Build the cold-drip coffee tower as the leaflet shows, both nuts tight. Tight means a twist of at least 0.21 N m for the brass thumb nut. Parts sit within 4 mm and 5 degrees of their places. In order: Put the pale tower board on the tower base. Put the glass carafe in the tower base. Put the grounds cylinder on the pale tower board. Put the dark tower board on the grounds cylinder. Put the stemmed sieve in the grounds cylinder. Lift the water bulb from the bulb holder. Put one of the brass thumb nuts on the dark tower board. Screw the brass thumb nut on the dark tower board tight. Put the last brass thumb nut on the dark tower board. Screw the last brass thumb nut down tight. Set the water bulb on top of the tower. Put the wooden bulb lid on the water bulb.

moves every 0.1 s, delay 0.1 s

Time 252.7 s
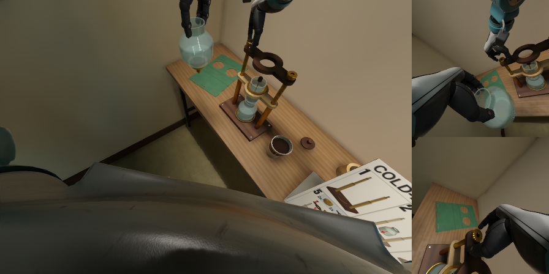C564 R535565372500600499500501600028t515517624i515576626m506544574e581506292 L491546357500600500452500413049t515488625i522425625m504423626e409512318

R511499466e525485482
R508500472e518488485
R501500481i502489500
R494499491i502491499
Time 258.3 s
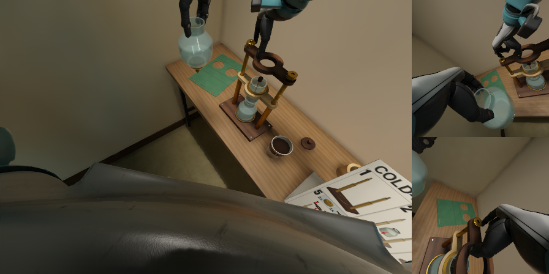C564 R538565363500600500501500600030t515517624i514579625m507544574e588501286 L491545357500600500452500413049t514488625i521424625m504423626e409512318

R494500493i502490499
R491500503i500501501
R488500509i500505501
R485500513
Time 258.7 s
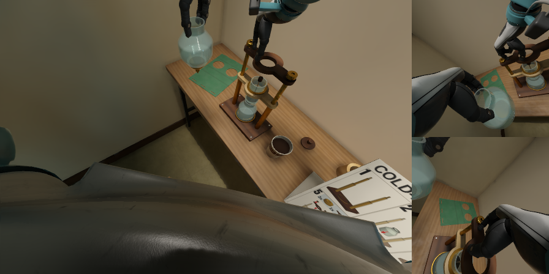C564 R535565362500600500501500600024t515517624i515567624m507544574e586501287 L491545357500600500452500413049t515488625i521424625m504423626e409512318

R483500518i500510501
R487501521i499515502
R495502520i499518502
R504502512i498516501
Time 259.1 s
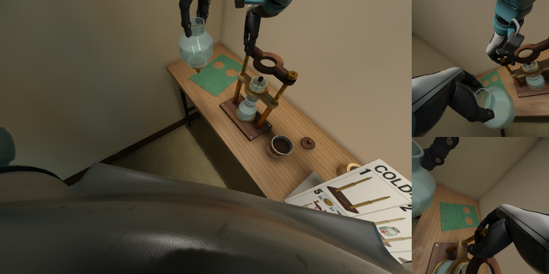C564 R531565369500600500501500600029t515517624i515577625m507544574e580504291 L491546357500600500452500412049t515488625i521424625m504423626e409512318

R507500503i500503500
R510499495i500496500
R513500489i500494500
R515500485e517492489
